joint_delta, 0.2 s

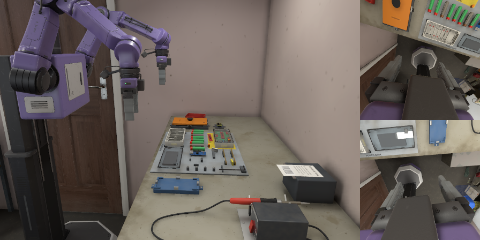R joints 169 -16 -13 122 40 -63 -8, 415 -280 229, 0 0 -100, 0 -100 0, 94. L joints 157 8 20 95 6 -79 44, 505 166 285, 0 0 -100, 0 -100 0, 94. Torso joints 750. Base. Camera 553 -1124 439, 3 96 -27, 100 -3 -1

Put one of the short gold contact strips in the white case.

R499501499499500500499500 L499498501498501499501500 B509500445
